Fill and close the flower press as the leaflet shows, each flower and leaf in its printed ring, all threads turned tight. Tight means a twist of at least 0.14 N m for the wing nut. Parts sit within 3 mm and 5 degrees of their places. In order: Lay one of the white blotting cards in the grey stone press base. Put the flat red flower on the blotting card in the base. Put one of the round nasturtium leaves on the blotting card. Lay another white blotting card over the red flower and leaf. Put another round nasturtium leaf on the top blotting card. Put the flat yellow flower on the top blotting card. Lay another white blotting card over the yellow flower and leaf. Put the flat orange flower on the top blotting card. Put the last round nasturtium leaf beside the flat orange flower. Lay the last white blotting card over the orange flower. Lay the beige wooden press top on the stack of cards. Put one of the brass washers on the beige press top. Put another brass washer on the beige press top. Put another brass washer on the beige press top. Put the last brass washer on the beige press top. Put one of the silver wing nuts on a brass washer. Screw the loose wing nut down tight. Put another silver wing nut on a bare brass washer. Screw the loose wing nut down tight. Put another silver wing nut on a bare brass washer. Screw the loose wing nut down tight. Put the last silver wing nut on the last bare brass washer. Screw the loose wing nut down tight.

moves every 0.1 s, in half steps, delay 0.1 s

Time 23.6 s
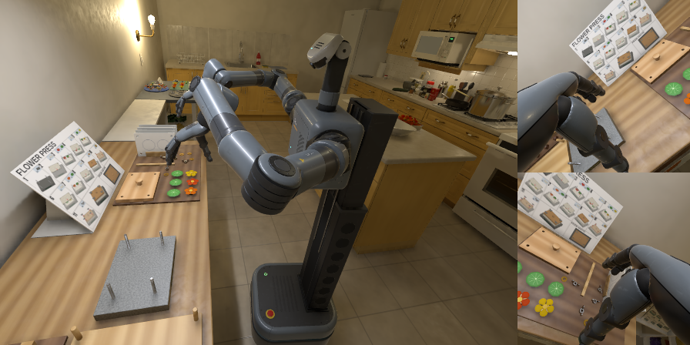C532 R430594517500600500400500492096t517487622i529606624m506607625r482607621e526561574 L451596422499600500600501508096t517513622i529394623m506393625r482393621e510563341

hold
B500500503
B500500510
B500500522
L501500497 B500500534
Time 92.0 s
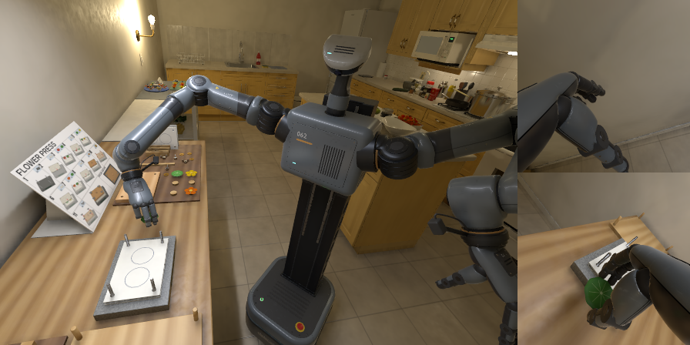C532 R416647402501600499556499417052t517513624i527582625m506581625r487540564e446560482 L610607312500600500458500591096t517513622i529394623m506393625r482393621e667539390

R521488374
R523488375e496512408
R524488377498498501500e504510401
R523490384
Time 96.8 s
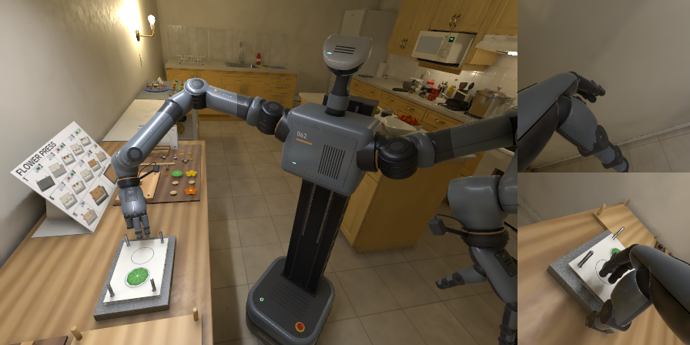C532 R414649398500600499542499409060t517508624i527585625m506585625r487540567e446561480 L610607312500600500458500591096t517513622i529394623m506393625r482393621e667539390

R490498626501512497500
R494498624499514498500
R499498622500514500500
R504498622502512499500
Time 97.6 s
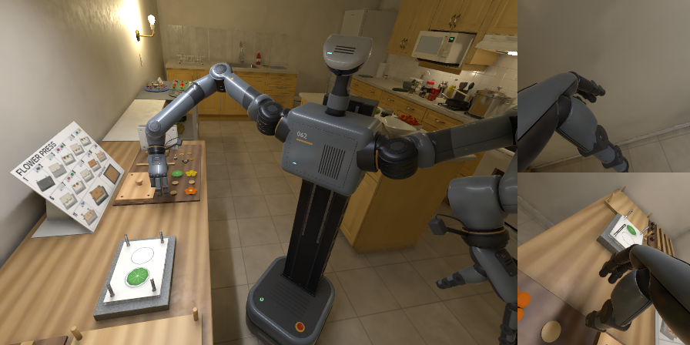C532 R415649451499600499524499403060t517508624i527585625m506585625r487540567e465551512 L610607312500600500458500591096t517513622i529394623m506393625r482393621e667539390

R523498621499510498500
R525498622502512499500
R527498621502512499500
R529498620502510499500
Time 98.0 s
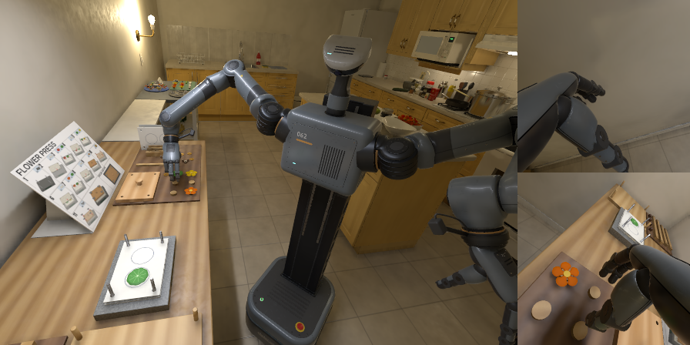C532 R420648477499600499515499401060t517508624i527585625m506585625r487540567e478548522 L610607312500600500458500591096t517513622i529394623m506393625r482393621e667539390

R527500617500510500500
R526504608500510500500
R519518577501508497500
R512532543
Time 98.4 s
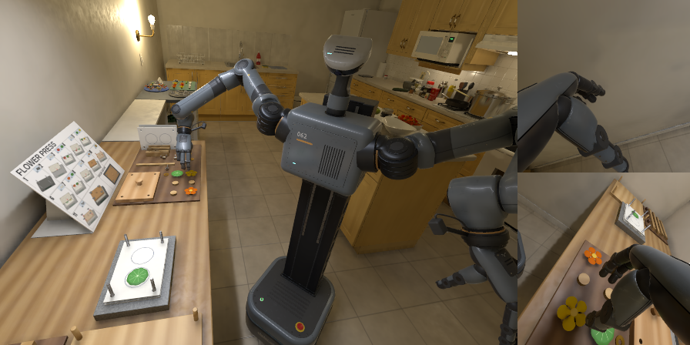C532 R426649501499600499508499400060t517508624i527585625m506585625r487540567e488547527 L610607312500600500458500591096t517513622i529394623m506393625r482393621e667539390

R502526514
R499510503
hold
hold
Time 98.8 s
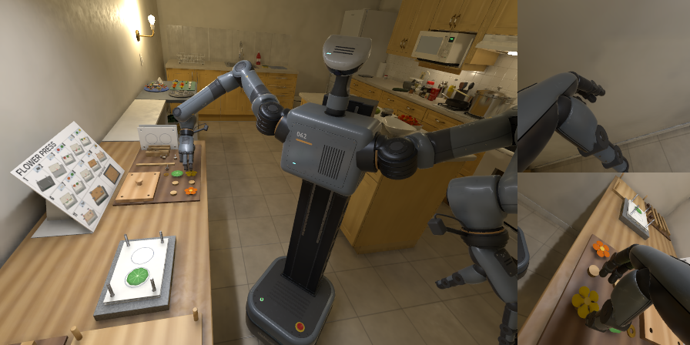C532 R427653504500600499507499400060t517508624i527585625m506585625r487540567e487549528 L609607312500600500458500591096t517513622i529394623m506393625r482393621e667539390

hold
hold
R497518499
R497534499499500503500
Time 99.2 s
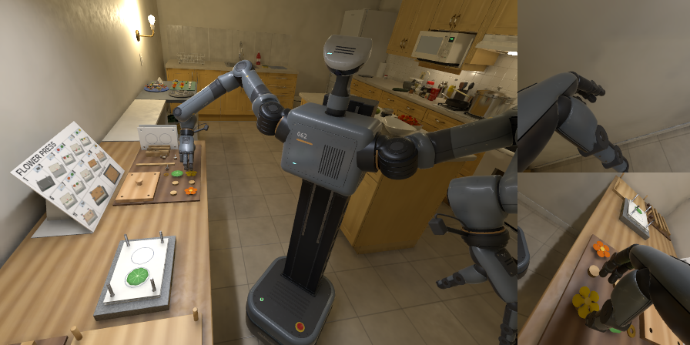C532 R427653505500600500507500400060t517508624i527585625m506585625r487540567e488549528 L610607312500600500458500591096t517513622i529394623m506393625r482393621e667539390

R497540499
R499536498
R500530500
R501526502
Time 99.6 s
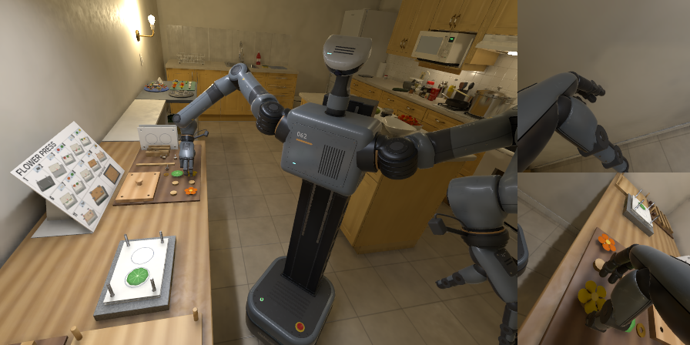C532 R426661504499600499507499400060t517508624i527585625m506585625r487540567e484552527 L610607312500600500458500591096t517513622i529394623m506393625r482393621e667539390

hold
R500504500
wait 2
Rt500505500i499495500m500494500
Rt500511500i499489500m500489500
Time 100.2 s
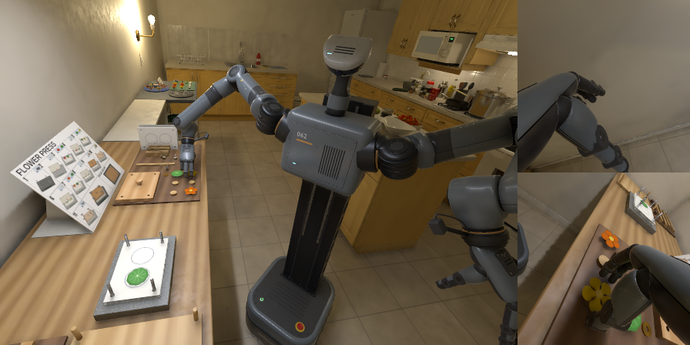C532 R426664504499600499507499400060t517508624i527585625m506585625r487540567e482554526 L610607312500600500458500591096t517513622i529394623m506393625r482393621e667539390

Rt500503500i500499500m500499500
Rt500505500i500498500m500499500r500500497
hold
Rt500505499m500497499r500500497
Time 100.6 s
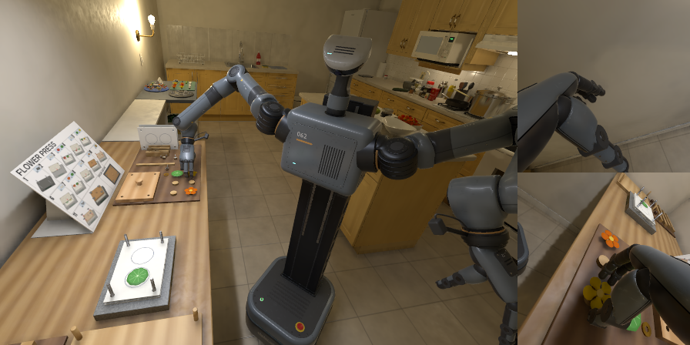C532 R426664504499600499507499400049t517514624i527581625m506580625r487540565e482554526 L610607312500600500458500591096t517513622i529394623m506393625r482393621e667539390

Ri500496499m500497499r500500497
Rt501505499r500500497
hold
Ri500497500m500498500r500501498
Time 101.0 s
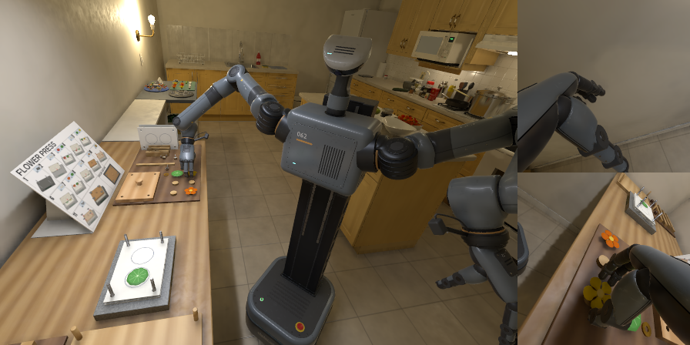C532 R426664504499600499507499400048t517515623i527580624m506579624r487540561e482554526 L610607312500600500458500591096t517513622i529394623m506393625r482393621e667539390

Rt500505500
hold
hold
R500474494
R494448481
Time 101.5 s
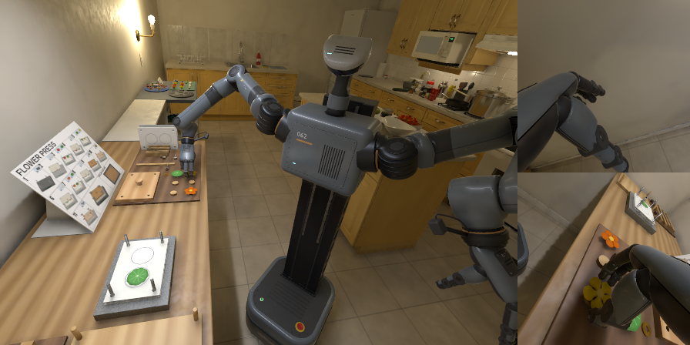C532 R426664504499600499507499400048t517515624i527580624m506579624r487541560e482554526 L610607312500600500458500591096t517513622i529394623m506393625r482393621e667539390

R482448447
R471462410
R461476386
R459484381
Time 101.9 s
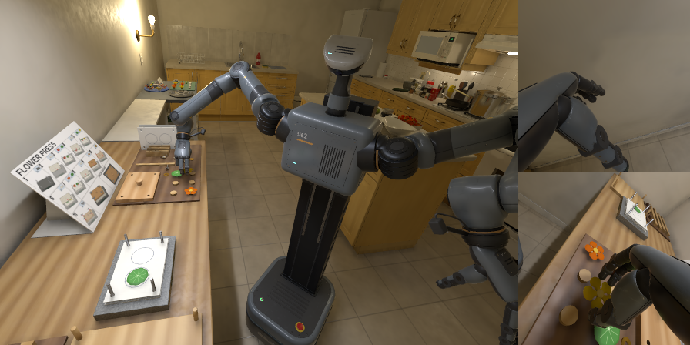C532 R423654494499600499507499400048t516515624i527580624m506579624r487541560e483550526 L610607313500600500458500591096t517513622i529394623m506393625r482393621e667539390

R461486377
R466484378
R470482378498500501500
R474482376
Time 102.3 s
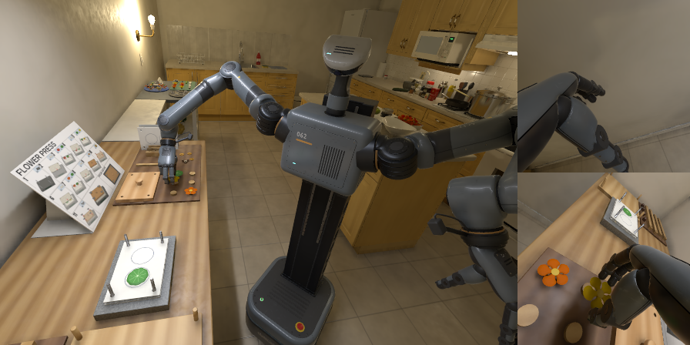C532 R414651468500600500507500400048t516515624i527580624m506579624r487541560e473550520 L609607312500600500458500591096t517513622i529394623m506393625r482393621e667539390

R480482376
R484482374
R490482374
R497482375498498501500
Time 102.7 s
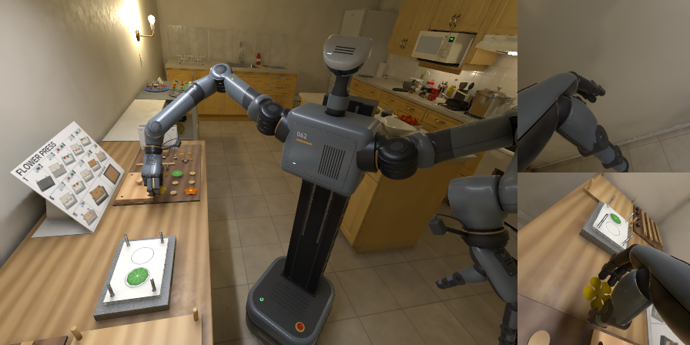C532 R410647441500600499507499400048t516515624i527580624m506579624r487541560e463552511 L610607312500600500458500591096t517513622i529394623m506393625r482393621e667539390

R506482374
R510482374
R517480376
R524480377500500500500
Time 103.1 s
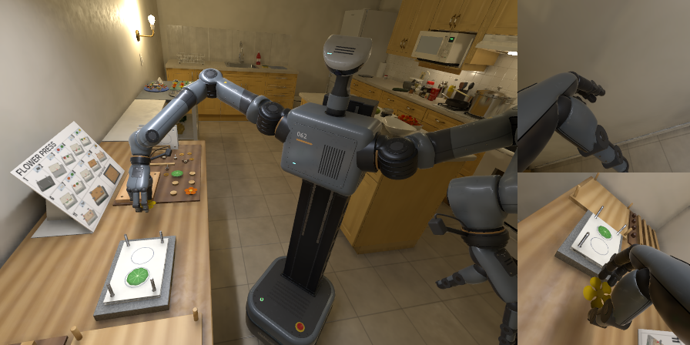C532 R410643414500600499508499400048t516515624i527580624m506579624r487541560e454556500 L610607312500600500458500591096t517513622i529394623m506393625r482393621e667539390

R531480378e470508434
R537484382
R537502391
R531524409
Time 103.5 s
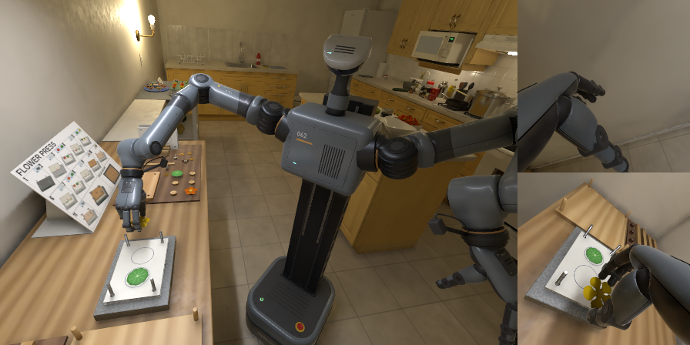C532 R416639388500600499508499400048t516515624i527580624m506579624r487541560e448558486 L610607312500600500458500591096t517513622i529394623m506393625r482393621e667539390

R517542443
R508550477
R502536499
hold
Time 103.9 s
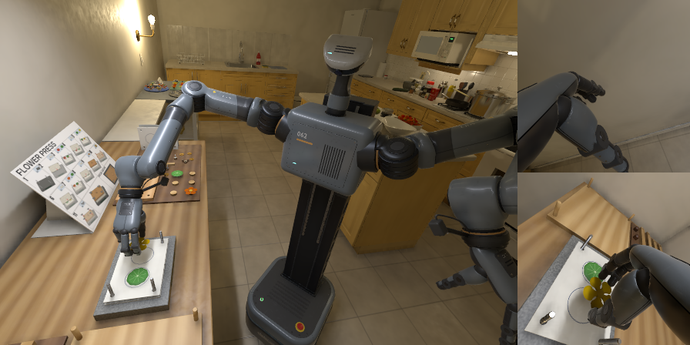C532 R421646374500600500508500400048t516515624i527580624m506579624r487541560e444563475 L610607312500600500458500591096t517513622i529394623m506393625r482393621e667539390

hold
hold
hold
hold
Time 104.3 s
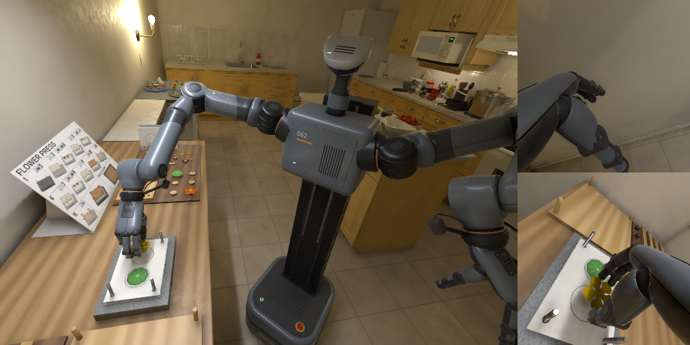C532 R421648374500600499508499400048t516515624i527580624m506579624r487541560e444564475 L610607312500600500458500591096t517513622i529394623m506393625r482393621e667539390

R499514503500504500500e500496496
R500528504497506499500
R501532502497506499500
R499530503500506500500
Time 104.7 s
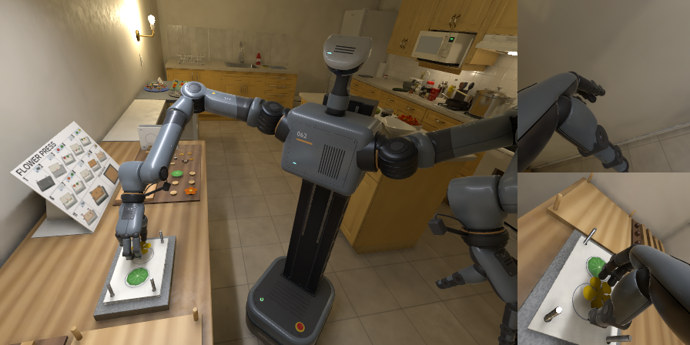C532 R421651374500600498506498400048t516515624i527580624m506579624r487541560e444564474 L610607312500600500458500591096t517513622i529394623m506393625r482393621e667539390

R500524500
R501520502
R501512502t502505500
hold
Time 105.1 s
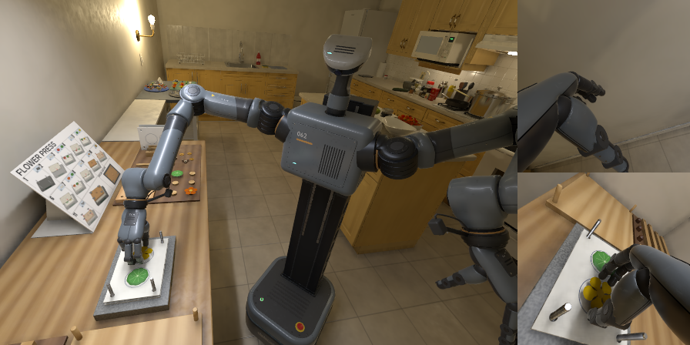C532 R421656375500600498503498400048t516515624i527580624m506579624r487541560e444565473 L610607312500600500458500591096t517513622i529394623m506393625r482393621e667539390

R500500500
hold
Rt500504500i500498500m500499500
Rt500501500i500499500
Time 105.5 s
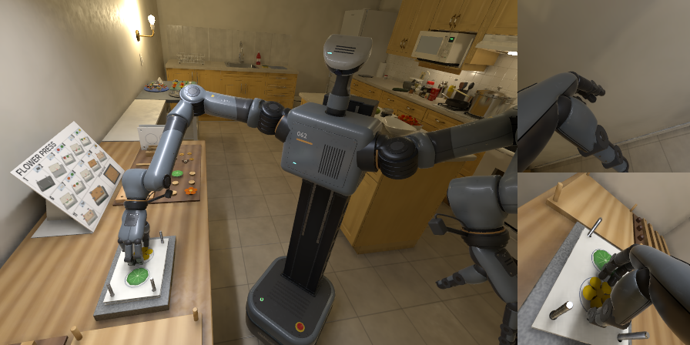C532 R421657375500600498503498400048t517514624i527580625m506579624r487541560e444566473 L610607312500600500458500591096t517513622i529394623m506393625r482393621e667539390

Rt500499500i500501500m500501500
Rt500499500i500501500
Rt500498500i500502500m500502500
Rt500497500i500503500m500503500
Rt500496500m500503500
Ri500501500
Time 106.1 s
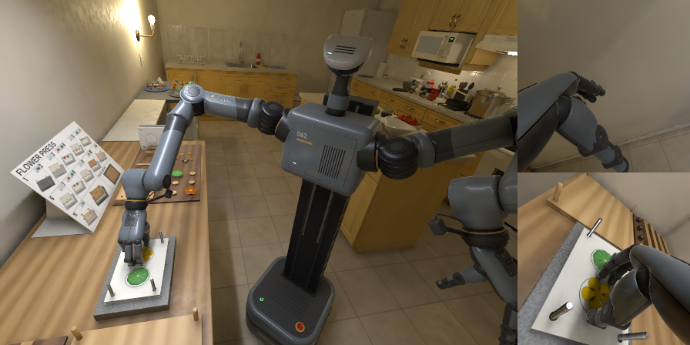C532 R421657375500600498503498400053t517512624i527583625m506582624r487541560e444566473 L610607312500600500458500591096t517513622i529394623m506393625r482393621e667539390

Rt500497500
hold
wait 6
R500480500t500497500i500502500m500503500r500499503
R500460500t500496499r500499505
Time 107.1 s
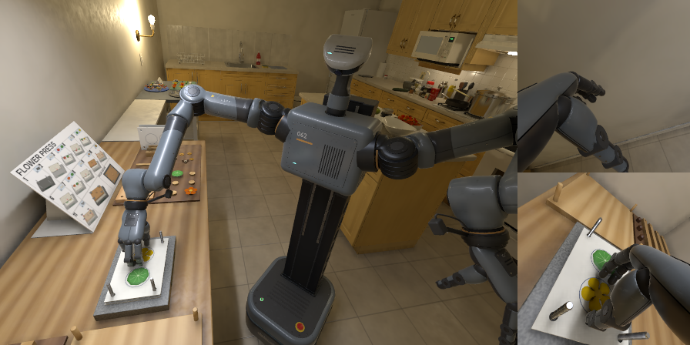C532 R421656375500600499503499400057t517509624i527583625m506583624r487541560e444566473 L610607312500600500458500591096t517513622i529394623m506393625r482393621e667539390

R500452500t500498500i500502500r500499505
R501460502r500500504
R499474498t500501500
hold
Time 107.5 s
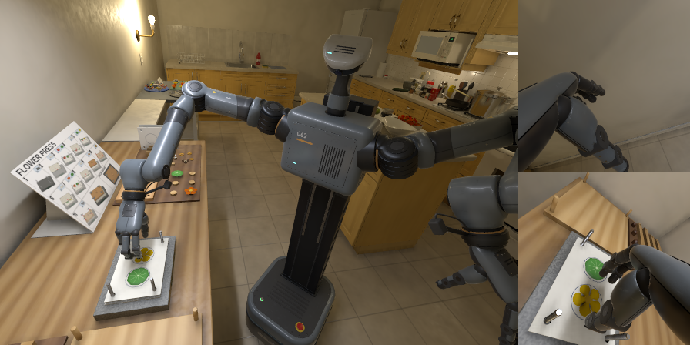C532 R421647375500600498503498400063t517506624i527586625m506586624r487540566e445563476 L610607312500600500458500591096t517513622i529394623m506393625r482393621e667539390

hold
hold
hold
Re500508504
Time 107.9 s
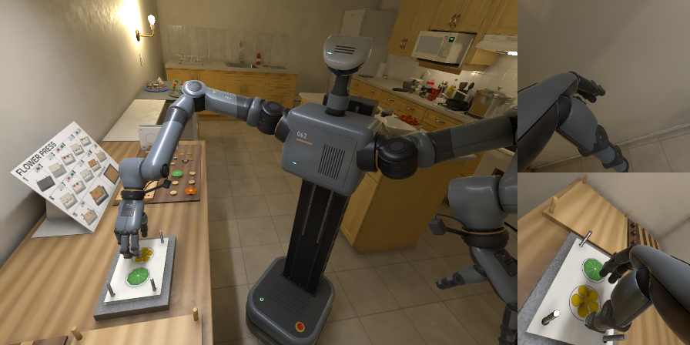C532 R421647375500600498503498400062t517507623i527586625m506586624r487540566e445562476 L610607312500600500458500591096t517513622i529394623m506393625r482393621e667539390

Re498524512
Re498534516
Re499536518
Re500542520
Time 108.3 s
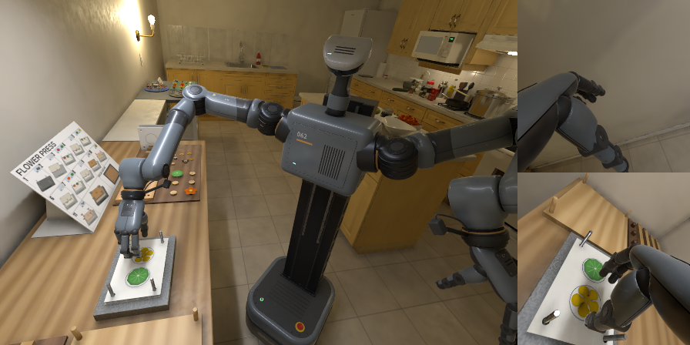C532 R420647375500600498503498400062t517507623i527586625m506586624r487540566e444567478 L610607312500600500458500591096t517513622i529394623m506393625r482393621e667539390

Re500542515
R501502502e502542514 Le499504498
R502500499e503544512 Le499504498
Re504550509
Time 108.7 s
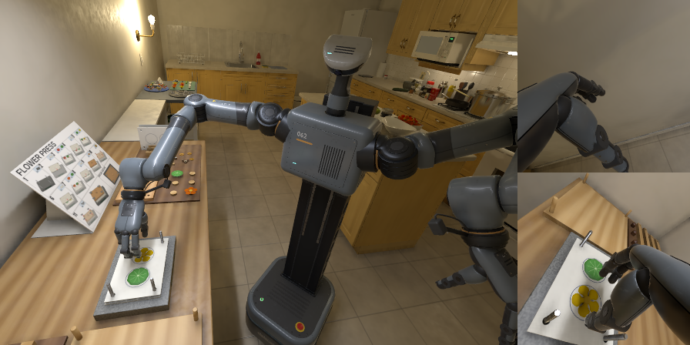C532 R421647375500600498503498400062t517507623i527586625m506586624r487540566e445575481 L610607312500600500458500591096t517513622i529394623m506393625r482393621e667539390

Re506554508
Re507556506
Re509558507
Re512562503
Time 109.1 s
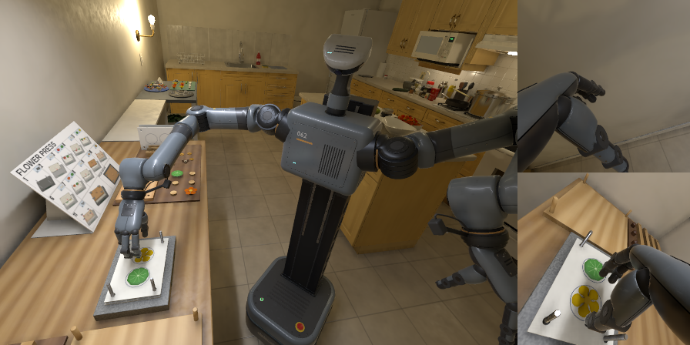C532 R421647375500600498503498400062t517507623i527586625m506586624r487540566e446587483 L610607312500600500458500591096t517513622i529394623m506393625r482393621e668539390

Re517568499
Re521574493
Re525576487
Re529576481
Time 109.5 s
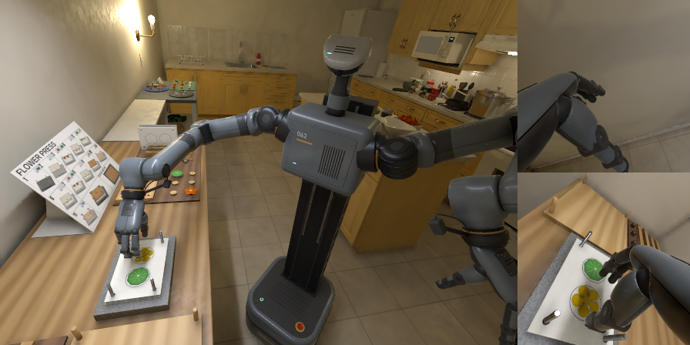C532 R421647375500600498503498400062t517507623i527586625m506586624r487540566e449601483 L610607312500600500458500591096t517513622i529394623m506393625r482393621e668539390

Re533572475
Re524550479
hold
hold
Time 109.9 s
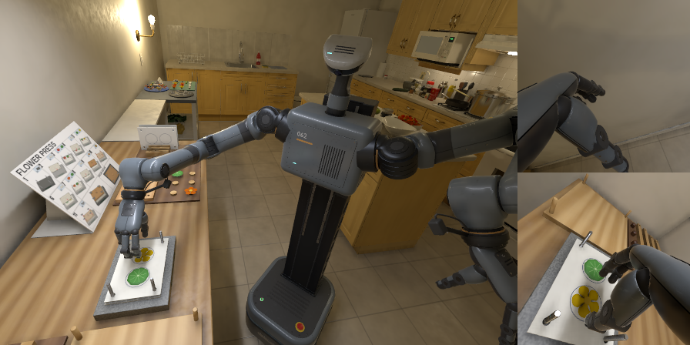C532 R421647375500600498503498400062t517507623i527586625m506586624r487540566e455615479 L610607312500600500458500591096t517513622i529394623m506393625r482393621e668539390

R500500500
hold
R501496502
R498476512500504500500
R493456529498512501500
